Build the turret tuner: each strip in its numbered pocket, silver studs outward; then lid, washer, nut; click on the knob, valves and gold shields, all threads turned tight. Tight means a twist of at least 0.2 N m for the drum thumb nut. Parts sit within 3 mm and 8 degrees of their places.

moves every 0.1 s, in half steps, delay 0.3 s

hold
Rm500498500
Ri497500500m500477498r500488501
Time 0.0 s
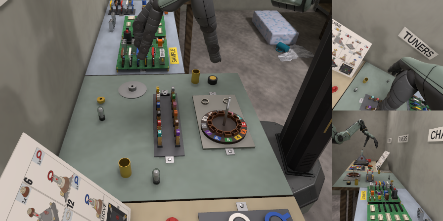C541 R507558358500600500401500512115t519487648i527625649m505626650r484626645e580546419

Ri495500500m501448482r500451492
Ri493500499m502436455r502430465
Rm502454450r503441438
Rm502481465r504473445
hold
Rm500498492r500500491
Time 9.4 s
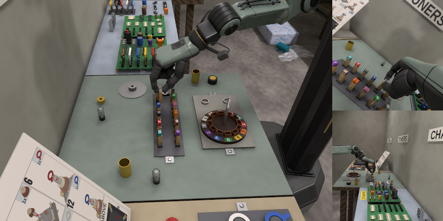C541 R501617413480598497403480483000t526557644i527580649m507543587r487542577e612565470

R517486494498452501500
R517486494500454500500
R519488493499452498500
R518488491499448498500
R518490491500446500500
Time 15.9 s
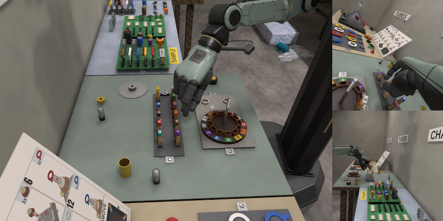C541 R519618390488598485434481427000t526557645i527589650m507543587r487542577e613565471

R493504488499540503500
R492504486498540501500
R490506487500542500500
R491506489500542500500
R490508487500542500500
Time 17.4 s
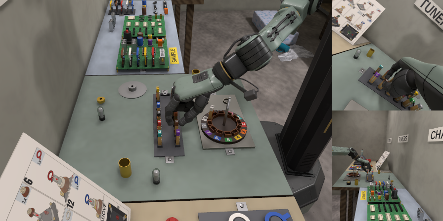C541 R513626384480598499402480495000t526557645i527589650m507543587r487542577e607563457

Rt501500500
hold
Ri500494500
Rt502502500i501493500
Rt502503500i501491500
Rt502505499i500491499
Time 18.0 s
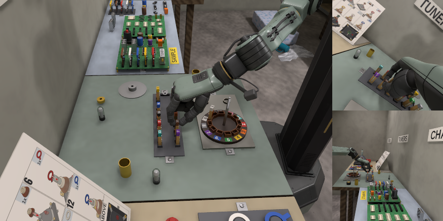C541 R513626384480598499402480495000t526556645i527581650m507543587r487542577e607563457

Rt501506497i499491497
Rt500508495i498494497
hold
hold
hold
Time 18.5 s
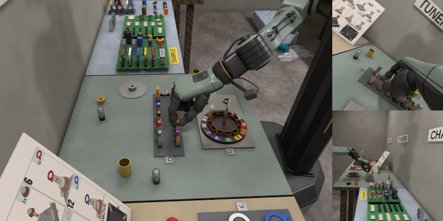C541 R513625384480598499402480495000t527555646i528578651m507543587r487542577e607563457

R501476502
R500450504500498500500
R499430517500486500500
R497422534500474500500
R500434542499466498500
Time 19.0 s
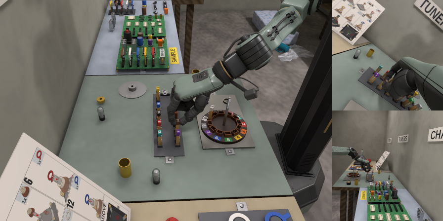C541 R513624384480598499402480495000t526557645i526580650m507543587r487542577e607563457

R501456544499462498500
R500470542500460500500
R501478537500460500500
R505484535500460500500
R506490534500460500500
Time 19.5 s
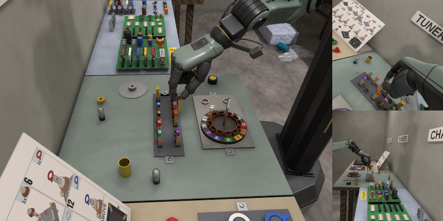C541 R513606394482598493408481467000t526557644i526580650m507543587r487542577e614565470

R507494531500458500500
R508496528500456500500
R510500524500454500500
R512502521500450500500
R514504520500446500500
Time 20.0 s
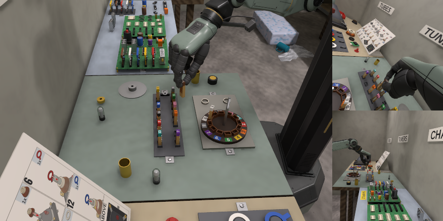C541 R515602403485598487428480434000t526557644i526580650m507543587r487542577e616566474

R519508516500440500500
R525512511501436497500
R530516503501430497500
R538522493501422497500
R544528480502422499500
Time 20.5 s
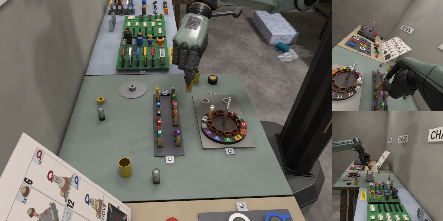C541 R520603408493598481470479407000t526557644i526580650m507543587r487542577e608565473

R548532471502426499500
R545530470502438496500
R536526474502454496500
R524522481502472499500
R513520487500486500500
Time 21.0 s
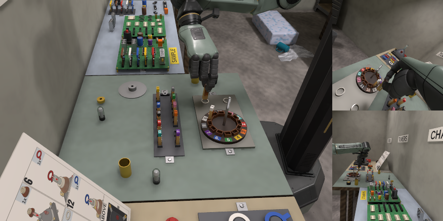C541 R532610404506598481537480409000t526557644i526580650m507543587r487542577e592561467

R506514494
R502510499
R500506500502500499500
hold
R500500500500500500500
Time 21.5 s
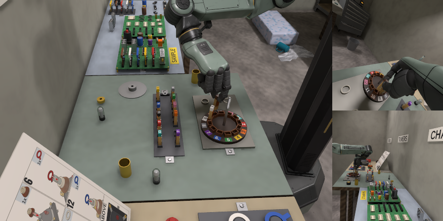C541 R536615400510598483553480418000t526557644i526580650m507543587r487542577e589559464

hold
hold
R497504499498496497500
R496510498495492491500
R497514499494492494500
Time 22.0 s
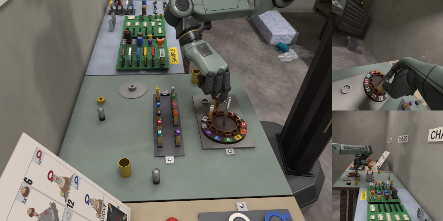C541 R536616400511598483553480418000t526557644i526580650m507543587r487542577e589559464

R498514501
R501514502
R501516502
R500514500
R499512498
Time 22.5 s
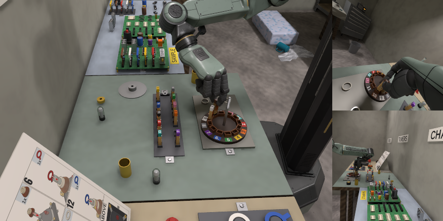C541 R536619400515597481556475421000t526557644i526580650m507543587r487542577e585557463

R499508498
R500502500
hold
hold
Rt500500501i500506500
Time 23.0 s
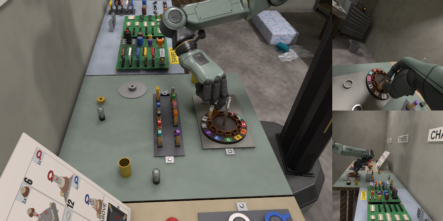C541 R536623400515597481556476421000t526557644i526580650m507543587r487542577e584557462

Rt500501501i499514500
Ri499513499
Ri500509499
Ri501499500
Ri501495501
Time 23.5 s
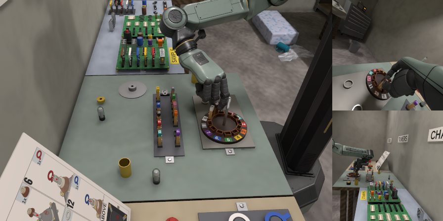C541 R536622400515597481556476421000t526558645i526592650m507543587r487542577e584557462

hold
Ri501497500
Rt500499500
hold
hold
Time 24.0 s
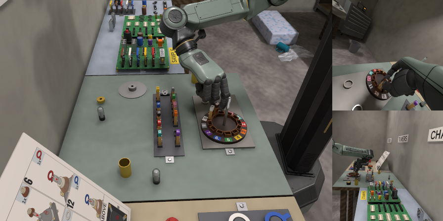C541 R536622400515597481556476421000t526558645i527589650m507543587r487542577e584557462

R498482504500504500500
R493466504500510500500
R483472503500528500500
R472484503500550500500
R465492500500566500500
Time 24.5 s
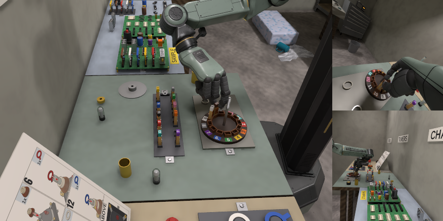C541 R535619400514597480553476419000t526557645i527588650m507543587r487542577e586558463

R461496498501574502500
R461498498501578502500
R462500495501576502500
R465502493501570502500
R468502494502564503500
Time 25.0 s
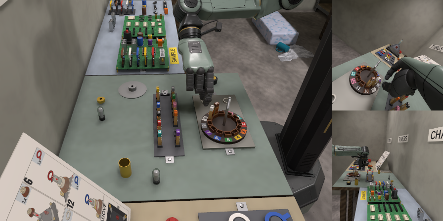C541 R525616400501597477497477403000t526557645i527588650m507543587r487542577e601563470

R472504491502558503500
R474504492501552502500
R477504493501548502500
R478504490501546502500
R478504490501542502500
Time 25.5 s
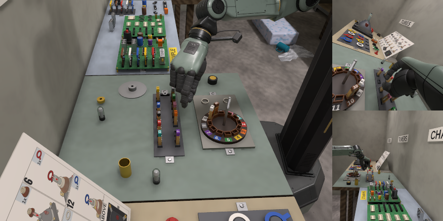C541 R516617398489598482443479420000t526557645i527588650m507543587r487542577e613565473

R479504492501540502500
R479506492501540502500
R479506489503540501500
R477506488503540501500
R477508488502542499500
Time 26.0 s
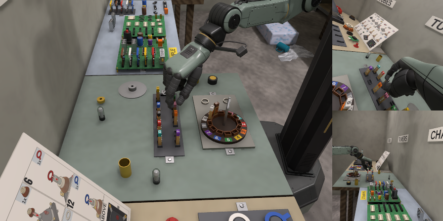C541 R509618397483598488416479450000t526557645i527588650m507543587r487542577e613565471

R477508488500542500500
R478508490501538502500
R479512492501534502500
R485518495500522500500
R492522498500510500500
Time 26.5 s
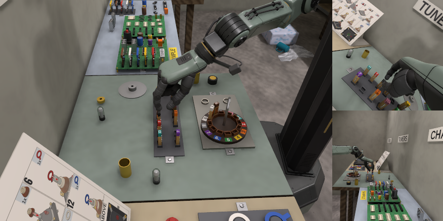C541 R503620394480598497403480485000t526557645i527588650m507543587r487542577e606564463

R497520499
R497514499
hold
R500502500
hold
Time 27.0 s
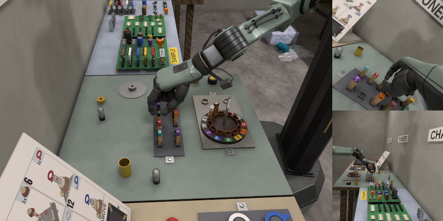C541 R500625393480598499402480495000t526557645i527588650m507543587r487542577e603562458

hold
R500500500i500492500
Ri500491500
hold
Ri500495500
Rt501502498i500493499
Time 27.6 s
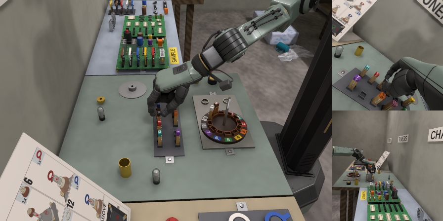C541 R500626393480598499402480495000t526557645i527584650m507543587r487542577e603562458

Rt501503498i499492499
Rt501505497i499492498
Rt501508496
Rt501510496
hold
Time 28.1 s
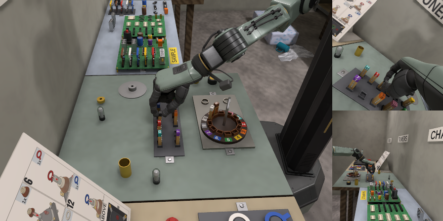C541 R500626393480598499402480495000t526555645i527579650m507543587r487542577e603562458

hold
R501478502
R505454504499498503500
R514436520500488507500
R523428538500478512500
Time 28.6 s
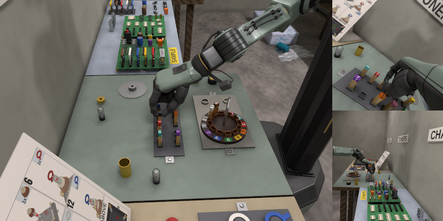C541 R500625393480598499402480495000t526557645i527580650m507543587r487542577e603562459

R528432546498472513500
R531444551497466511500
R532454549498464508500
R530464542497466507500
R527470537498466504500
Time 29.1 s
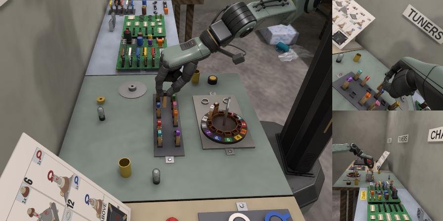C541 R505608401472596493407471478000t526557645i527580650m507543587r487542577e616566472

R527476533498466504500
R526478528497466502500
R529482525498464501500
R531482521498460501500
R534486517500458500500
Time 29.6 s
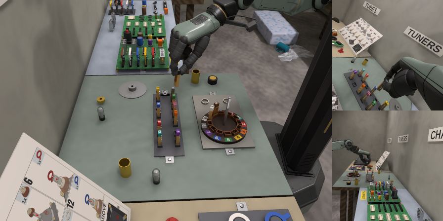C541 R513599410471594483419466452000t526557645i527580650m507543587r487542577e627566479

R538488512500452500500
R547492504501442497500
R556502492502434496500
R560518476506432494500
R556534461510434494500
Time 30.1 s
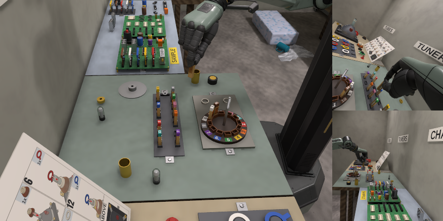C541 R524594415480593471448464422000t526557645i527580650m507543587r487542577e628566479

R549552454511446496500
R540564455512460497500
R529568466512474497500
R515560479510486497500
R505544490506494499500
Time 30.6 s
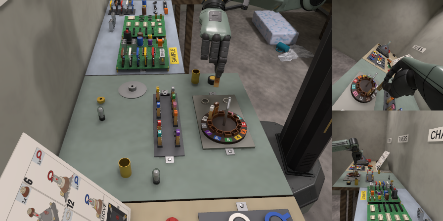C541 R540603407499596472498472404000t526557645i527580650m507543587r487542577e617566476

R501528497
R500516500
R500508500
hold
hold
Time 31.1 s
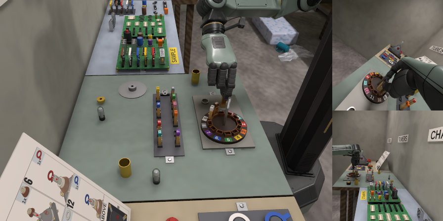C541 R543615403503597478507478403000t526557645i527580650m507543587r487542577e614566474

R501506502500502500500
R501512502
R501514502500502500500
R500514500
R500518500
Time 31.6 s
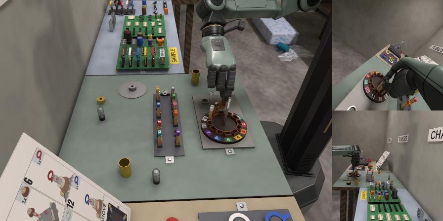C541 R543617403503597478506478403000t526557645i527580650m507543587r487542577e615566474

R500518500
R500514500
R500510500
R500506500
hold
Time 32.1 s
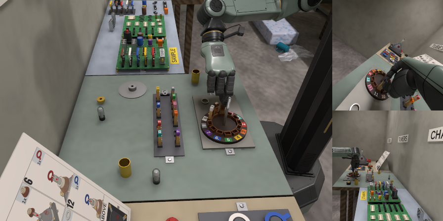C541 R543621403502597478506478403000t526557645i527580650m507543587r487542577e615566474

R500500500
hold
Rt500500501i500508500
Ri500514500
Ri499513499
Ri500507499
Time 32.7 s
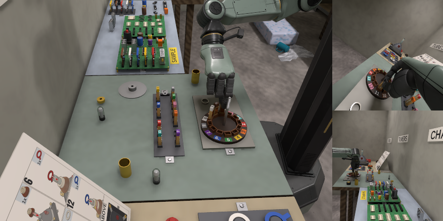C541 R543622403502597478506478403000t526557645i527580650m507543587r487542577e615566474

Ri500498500
Rt500500499i501495500
hold
hold
Ri500499500
